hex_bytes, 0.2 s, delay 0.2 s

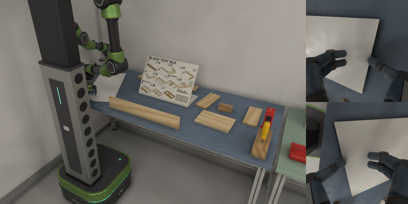R -451 891 1592, 3 94 33, 9 -33 94, 45, tips 0 -32 130, 12 30 131, -12 30 131. L -408 887 2048, -2 94 -33, 9 33 94, 44, tips 0 31 129, 12 -30 131, -12 -30 131. Base. Camera 905, 0 50 86, 100 1 0

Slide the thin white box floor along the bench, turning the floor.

7068638267F685C70BC3480080C8018008008008008008008CC8527E48027B7717C44800800800800800800800800800800800800
